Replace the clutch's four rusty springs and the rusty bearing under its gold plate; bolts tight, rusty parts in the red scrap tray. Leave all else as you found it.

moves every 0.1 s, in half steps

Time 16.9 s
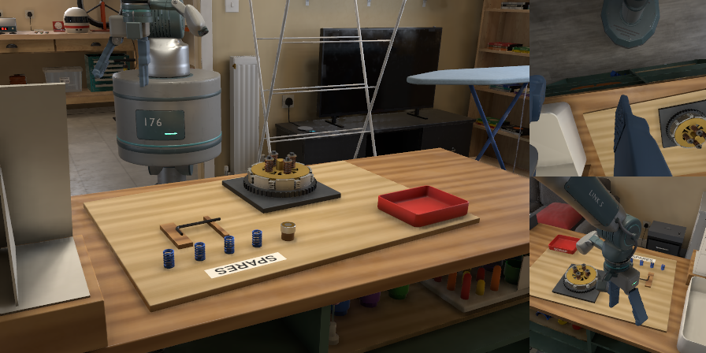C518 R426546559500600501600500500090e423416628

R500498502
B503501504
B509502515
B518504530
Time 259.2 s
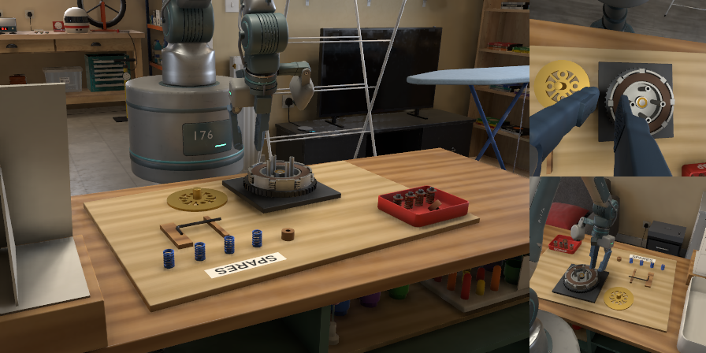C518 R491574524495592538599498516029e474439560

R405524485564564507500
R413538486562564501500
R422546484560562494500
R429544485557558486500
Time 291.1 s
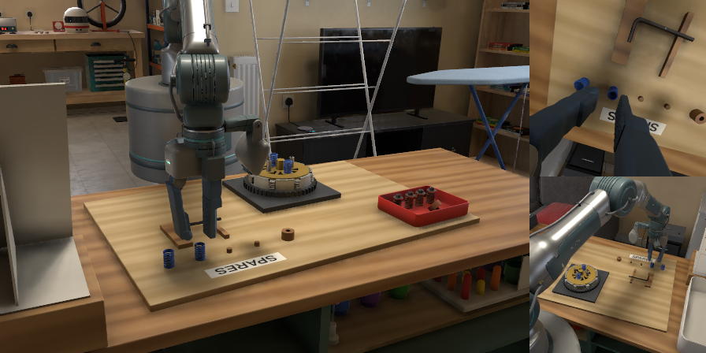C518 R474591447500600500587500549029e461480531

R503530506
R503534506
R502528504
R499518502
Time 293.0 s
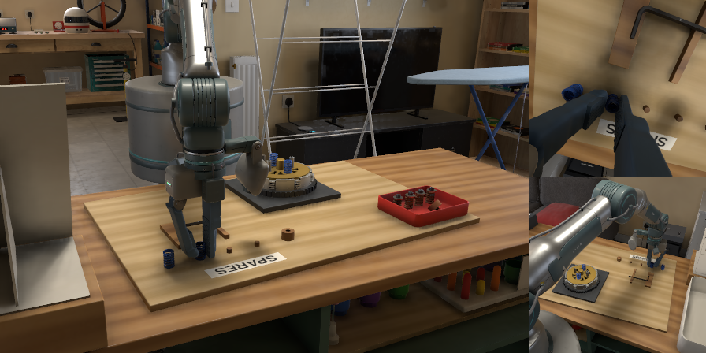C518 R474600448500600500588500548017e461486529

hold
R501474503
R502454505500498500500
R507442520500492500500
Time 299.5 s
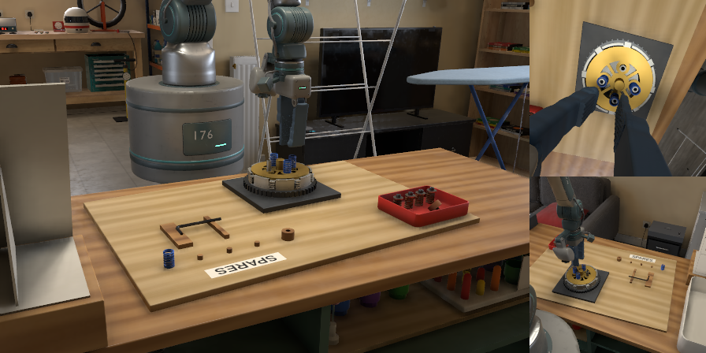C518 R511574531501600499460501592029e481430575

R443494401502546501500
R440496399500548500500
R439504398498550500500
R441512398498550502500
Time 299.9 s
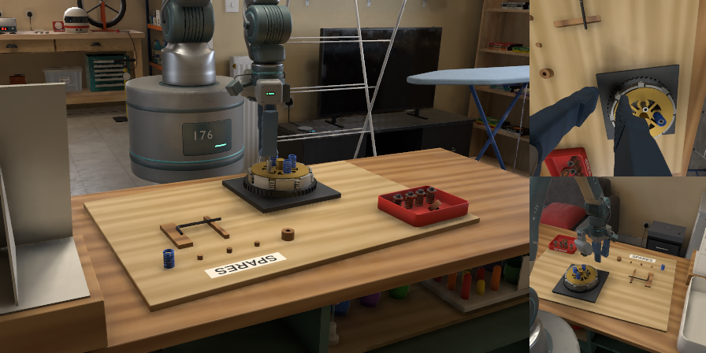C518 R498574509501600500495500600029e473435564

R443520399498550502500
R444524400498548500500
R442526399498548500500
R442526399498550500500
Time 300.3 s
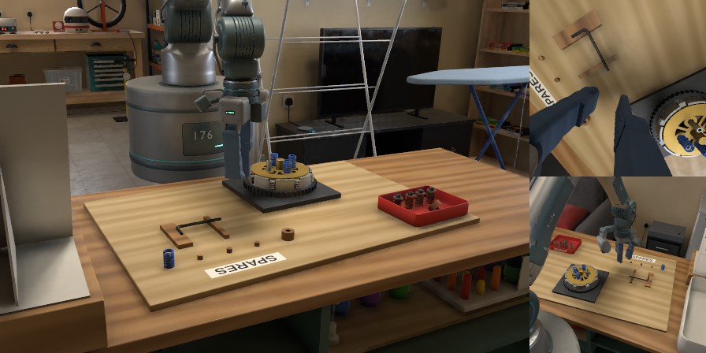C518 R486579486501600500532499595029e467446551

R443526399498550501500
R445524400498548501500
R444524401498548501500
R444526400498550501500
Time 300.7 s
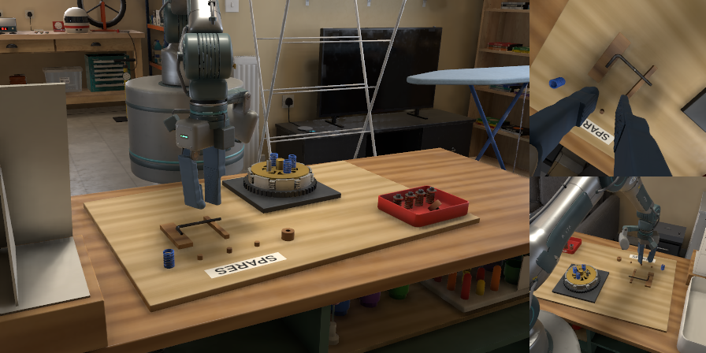C518 R473585464501600501564499576029e460462539

R446526401498548501500
R451524410496544501500
R464516434496532502500
R479508461497520501500
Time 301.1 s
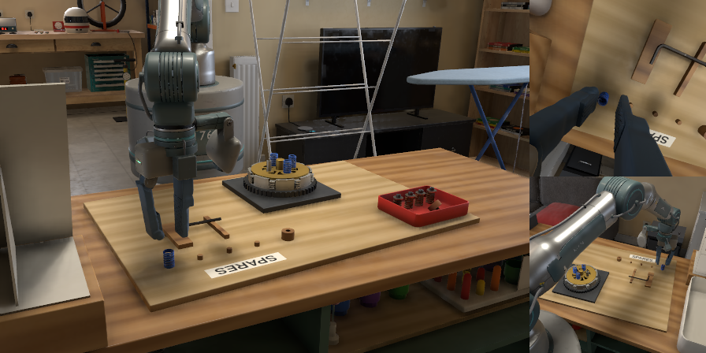C518 R462590445500600501585499552029e455481530

R492502483497510501500
hold
hold
hold
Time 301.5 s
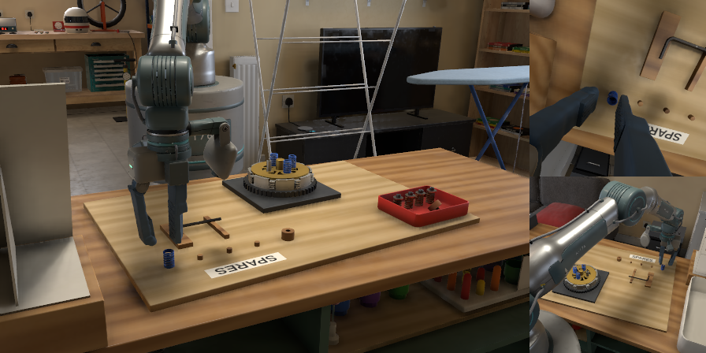C518 R461591442500600500588500548029e454485529

hold
hold
R503496504
hold
R503496504
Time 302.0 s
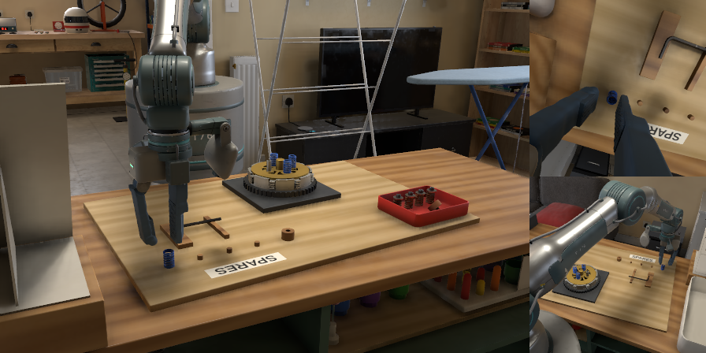C518 R461591442500600500587500548029e454484529

hold
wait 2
R503512504
R504528505
R504534505
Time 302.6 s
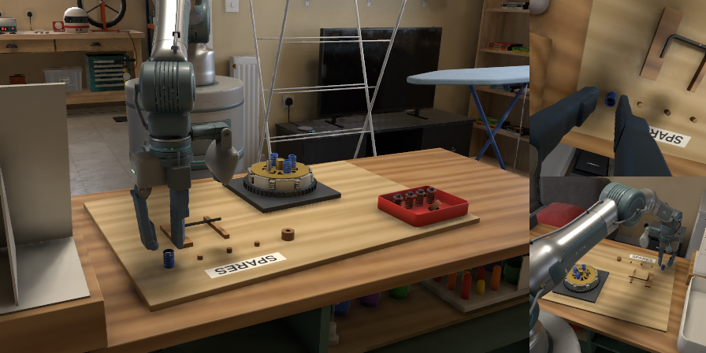C518 R461594443500600500587500548029e454487528

R502528505
R498520503
R496512500
hold
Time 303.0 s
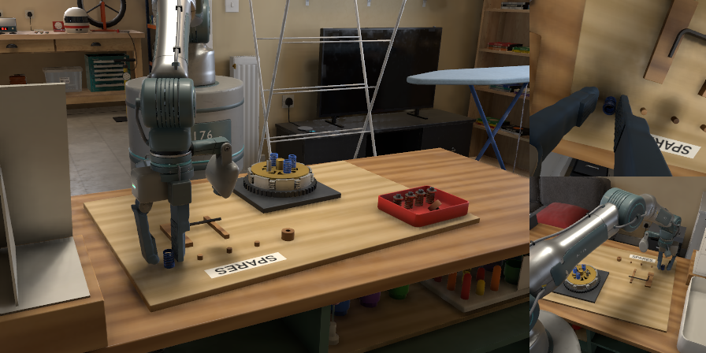C518 R461600442500600500587500549029e454490527

hold
hold
R500496504500500500471
hold
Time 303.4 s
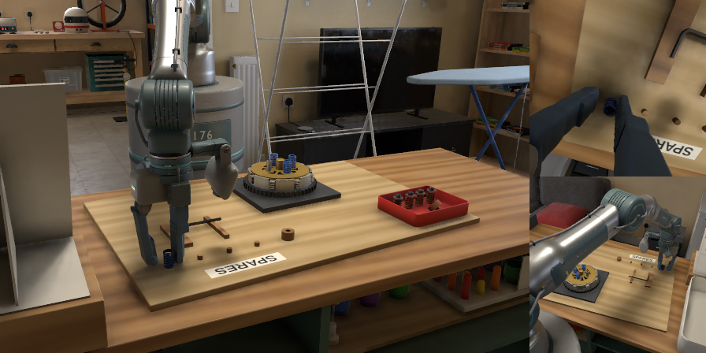C518 R461600442500600500587500549029e454491527

hold
hold
hold
hold
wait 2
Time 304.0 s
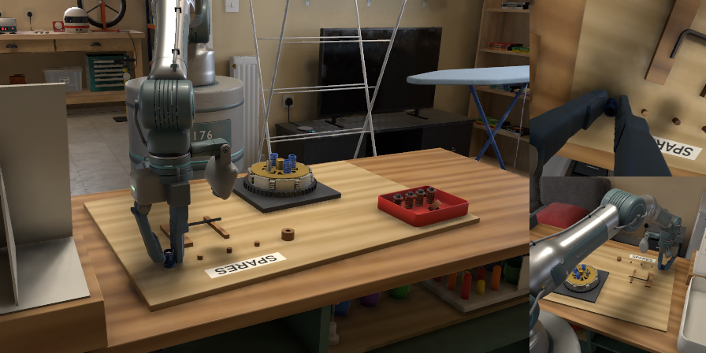C518 R461600443500600500587500549017e454491527

R501476503
R502454505498498499500
R508444518500492500500
R516448537500484500500
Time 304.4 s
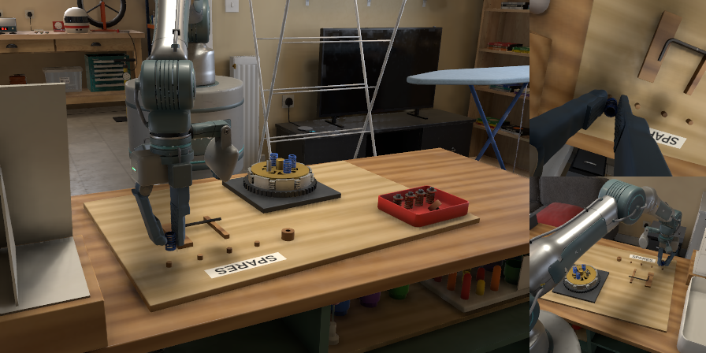C518 R462591445500600500585500552017e454483529

R530458564500468500500
R539466591502454501500
R546470605502446501500
R549472607503444500500
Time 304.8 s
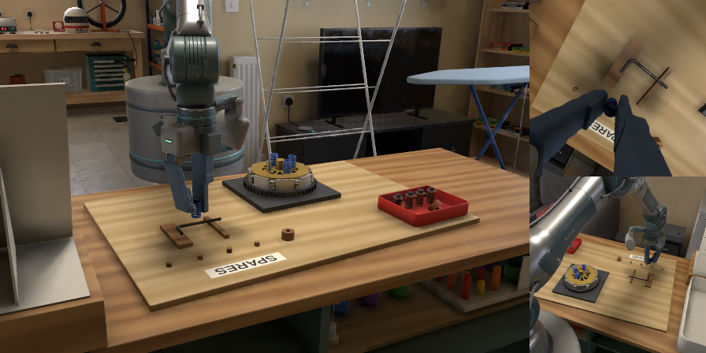C518 R471585464500600499562501578017e459463538

R547472608503446500500
R546472607503446500500
R547472607502444499500
R546474606502444499500
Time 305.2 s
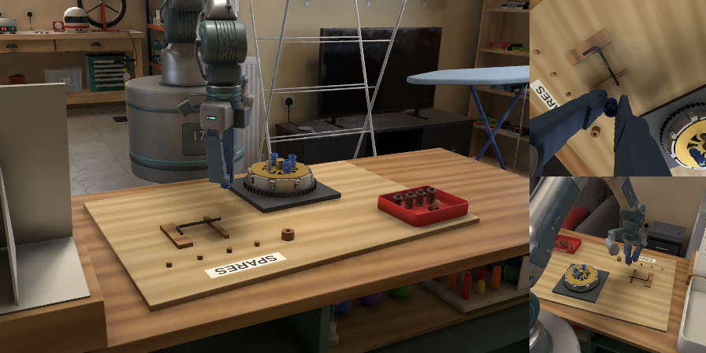C518 R481579486500600499525501597017e464447550

R546472607502446499500
R548472607502446500500
R548474606502446500500
R547478604502446500500
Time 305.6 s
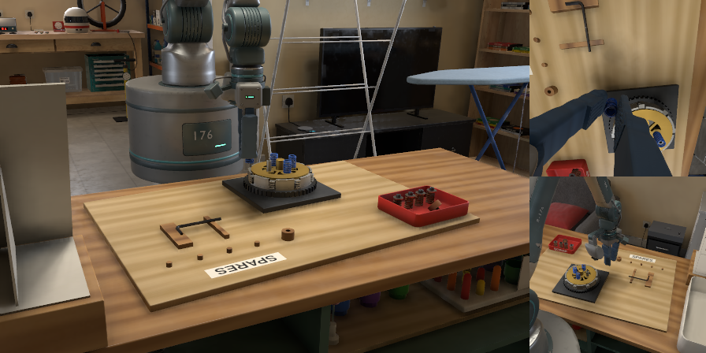C518 R491574509500600499484501599017e469435563

R545486604502448500500
R543492595502450500500
R532496571502462501500
R519498543502478501500
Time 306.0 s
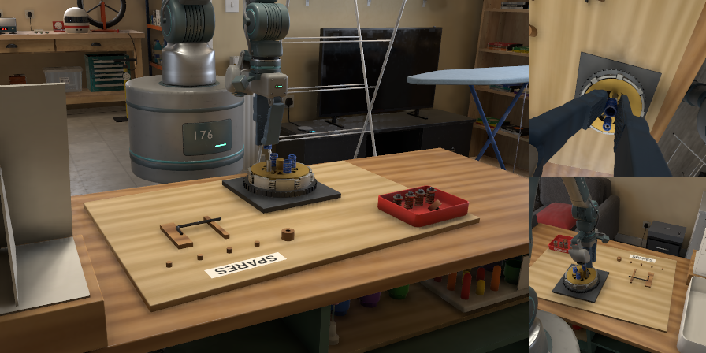C518 R499573527500600500453500589017e474429573

R508500520501490498500
hold
hold
hold
hold
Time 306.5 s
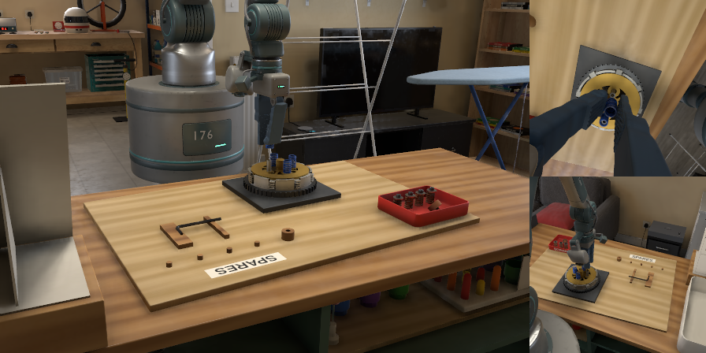C518 R500573528500600500451500587017e474428574

hold
hold
R497498501
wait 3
R499512502
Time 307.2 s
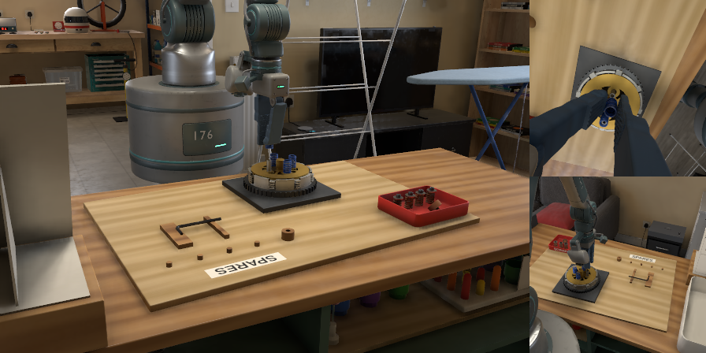C518 R500573528500600500451500587017e474428574

R499526502
R498530499
R498526499
R499518502
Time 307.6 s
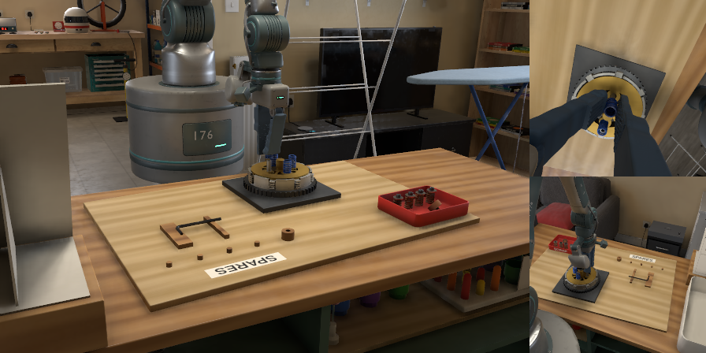C518 R499579528500600500451500587017e476432570

R499512502
R499504502
R499500502
hold
hold
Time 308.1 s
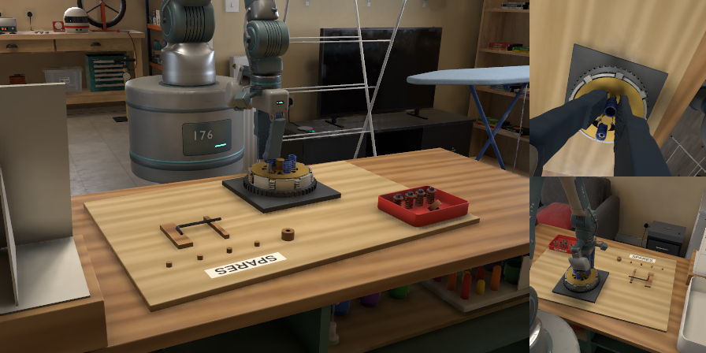C518 R499581528500600500451500587017e477433569

R499512502
R499524502
R500524500
R499514502
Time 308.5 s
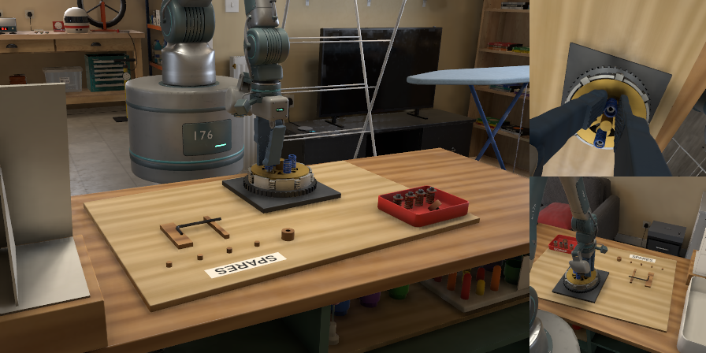C518 R499585528500600500451500587017e479436566

R499506502
hold
hold
R499500502500500500510
R499500502500500500509
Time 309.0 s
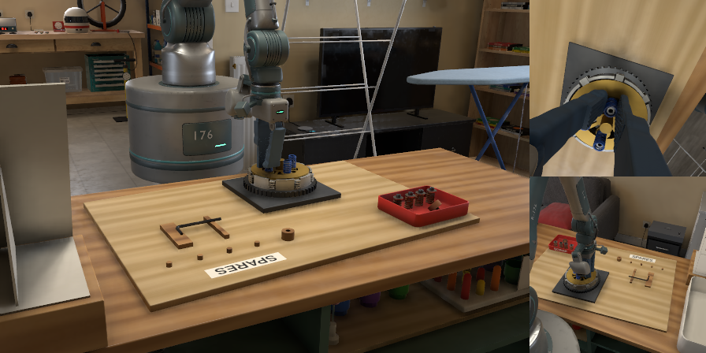C518 R499586528501600500451500587017e479436566

hold
hold
R499498502
hold
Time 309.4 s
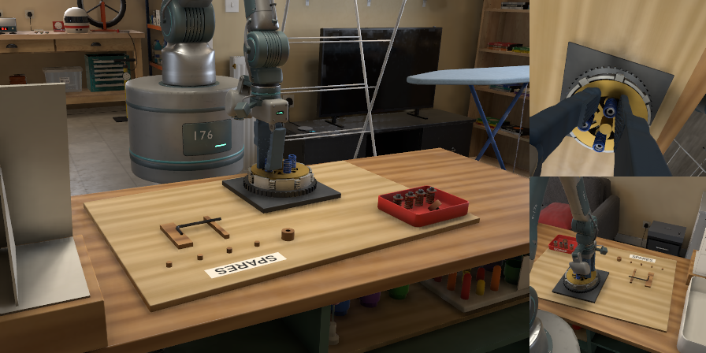C518 R499586528500600500451500587026e479436566

R498496503
R497496505
hold
hold
hold
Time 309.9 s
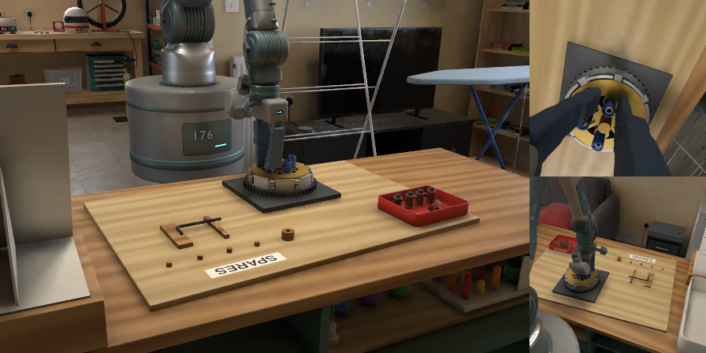C518 R499586528500600500451500587026e479436566

R498474503
R501450503500500500503
R513440501
R533448498
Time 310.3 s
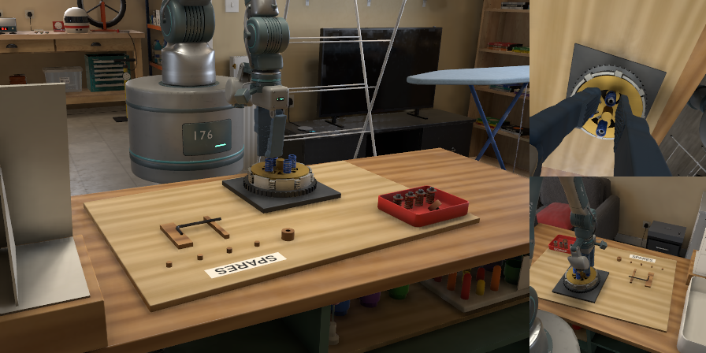C518 R500578528501600500451500587027e476431571

R571466492
R606484486
R625496485
R627502487
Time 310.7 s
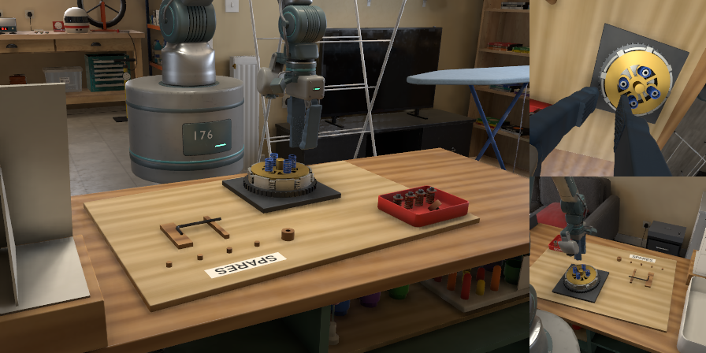C518 R521573525500600500451500587029e486434573

R622510486
R621520485
R619528484
R618530486
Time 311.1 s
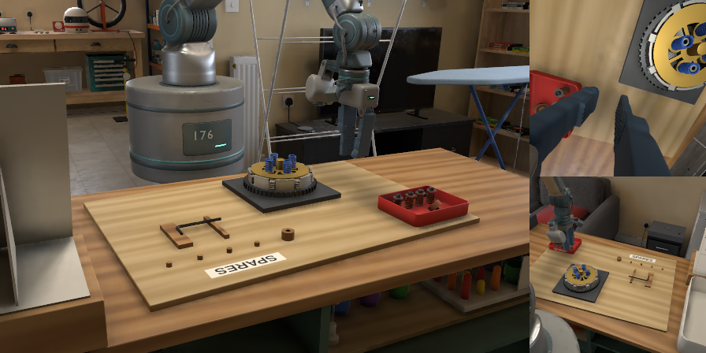C518 R548578522499600500451499587029e501446571

R618532486
R621532486499498497500
R619530484
R612528486
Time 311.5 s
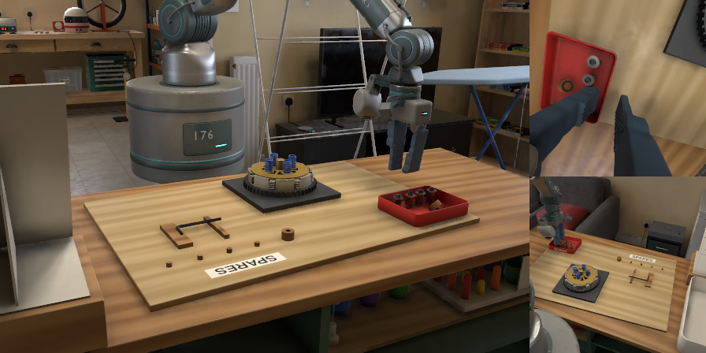C518 R574585519499600501450499587029e515464569

R585522489
R553514492
R524504495
hold
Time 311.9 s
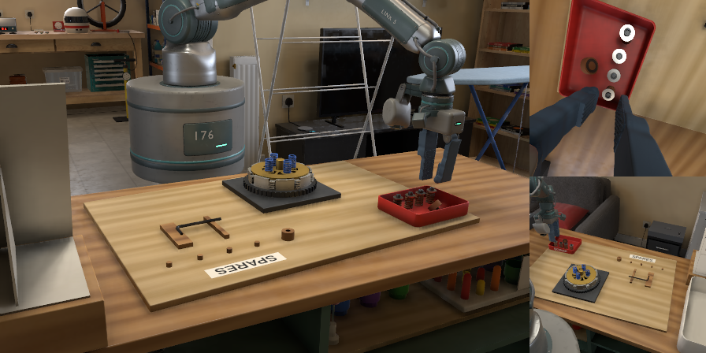C518 R588589517500600501450499587029e522477568

hold
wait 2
R497498501
hold
R496498500
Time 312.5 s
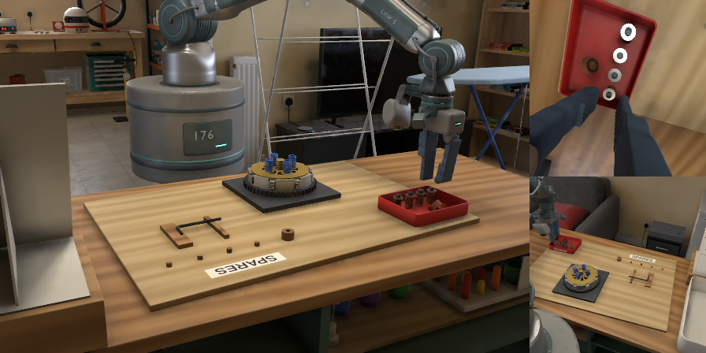C518 R588589517500600500450500587029e522477568

hold
hold
hold
R498510499
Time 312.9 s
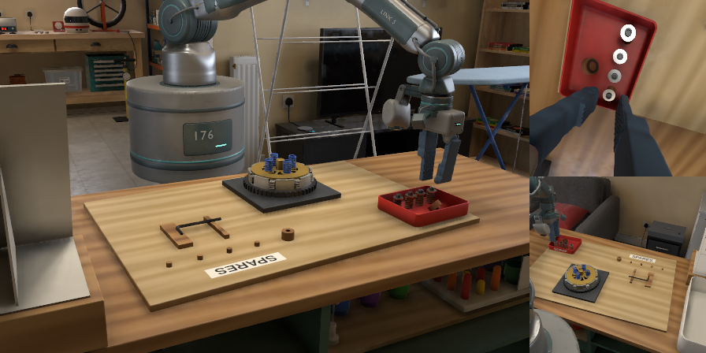C518 R588589517500600500450500587029e522477568

R499524497
R498530499
R500522500
R498516499
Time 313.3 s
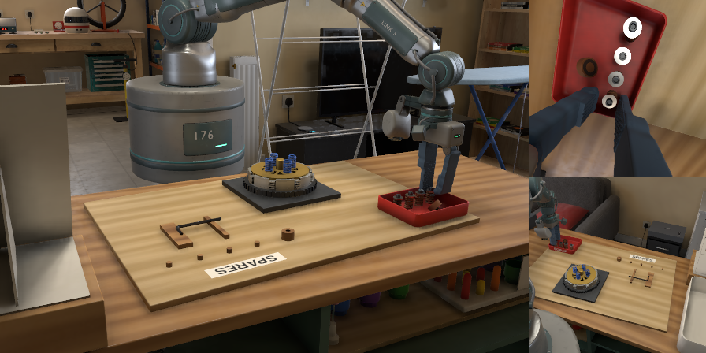C518 R588595516500600500450500587029e523482567

R499510497
hold
hold
R497496501500500500488
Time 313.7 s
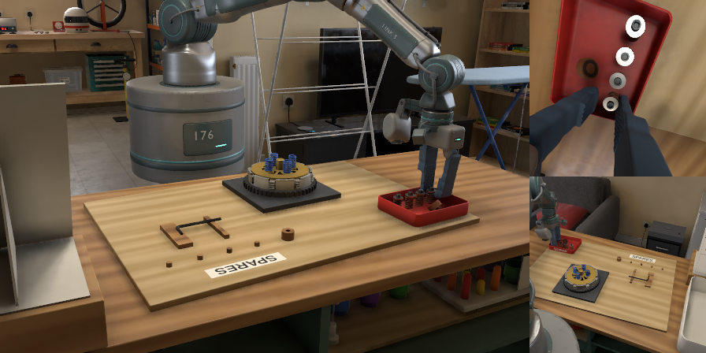C518 R589596516500600500450500587029e523484567

R497498501
hold
hold
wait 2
R496476502
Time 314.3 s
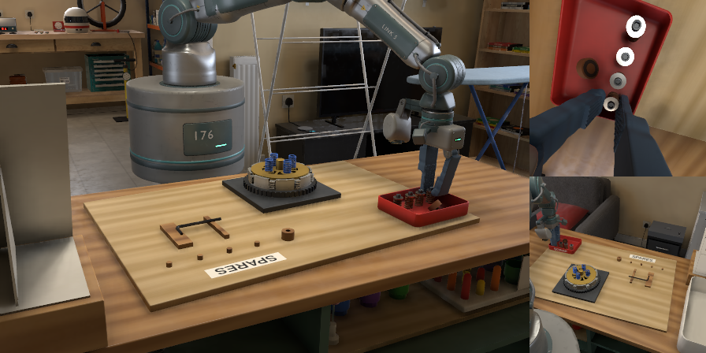C518 R589596515500600500450500587020e523484567

R491456504
R463448511
R429454519
R404460526
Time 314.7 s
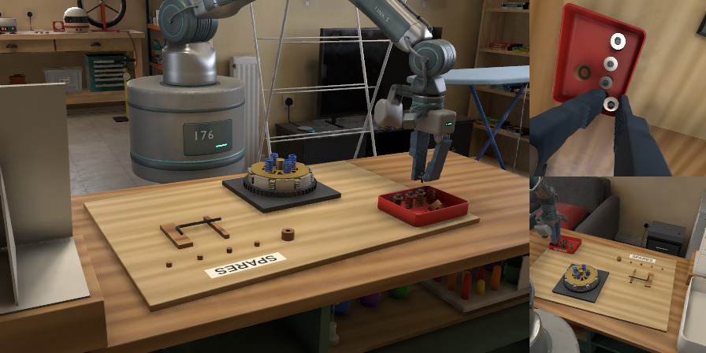C518 R581588518500600500450500587020e518470569

R391466530
R385468531
R385468531
R385468531501502503500
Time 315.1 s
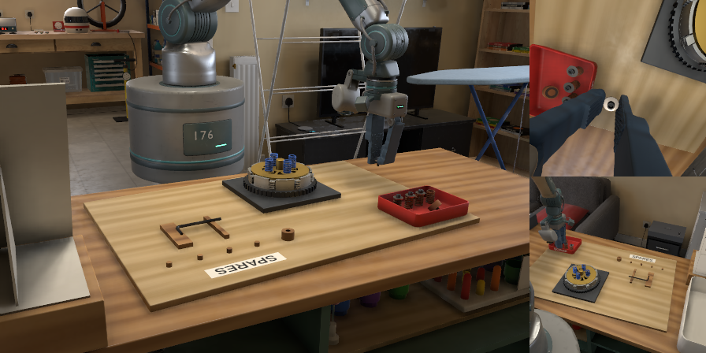C518 R557581524501600500450501587020e506450572

R385468531
R386470532
R384474531
R384484531
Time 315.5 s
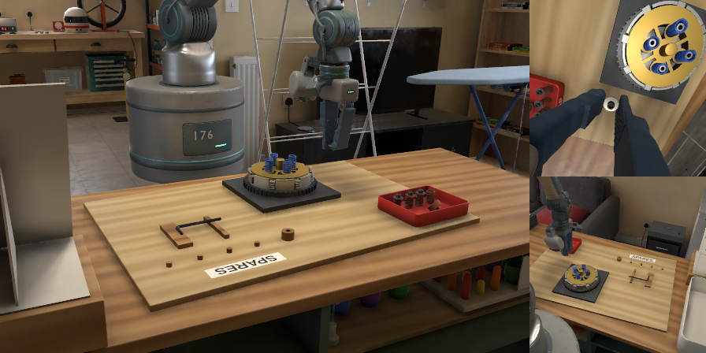C518 R533575531501600500451501587020e492436576

R391492530
R418496523
R448498514
R475500507
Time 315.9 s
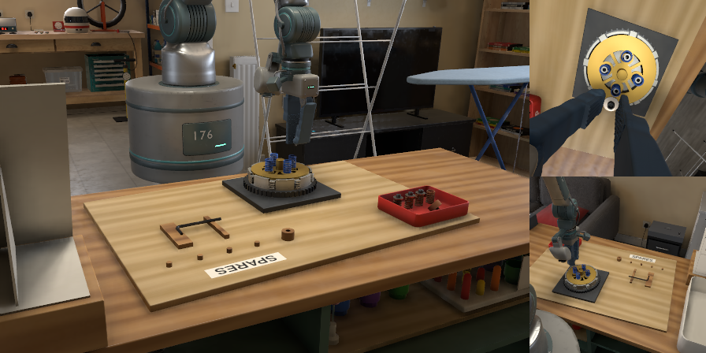C518 R515574536501600500451500587020e483429578

R492498502
hold
hold
R499518502
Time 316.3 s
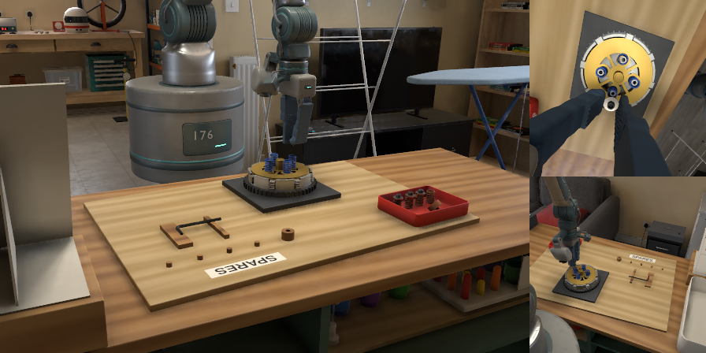C518 R514574536500600500451500587020e483429578

R497536501
R497536501
R499522502
R498508503
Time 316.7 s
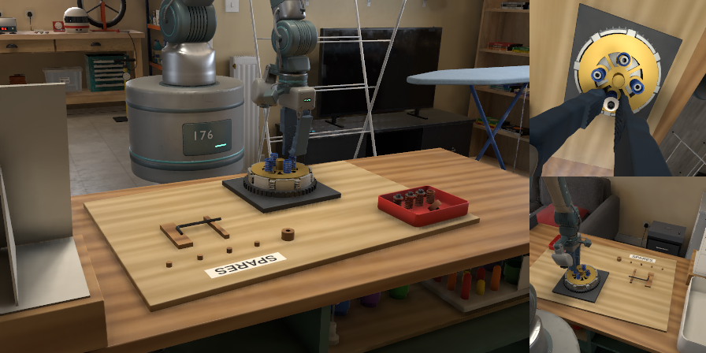C518 R514581536500600500451500587020e486433574

hold
hold
hold
R500502500
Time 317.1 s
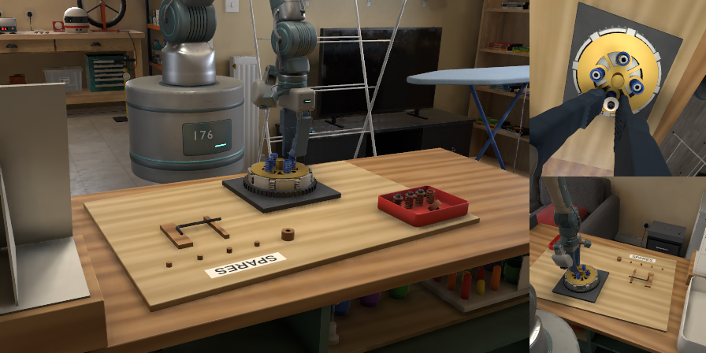C518 R514582536500600500451500587020e486434574

R500504500
hold
hold
R499498502498500499507
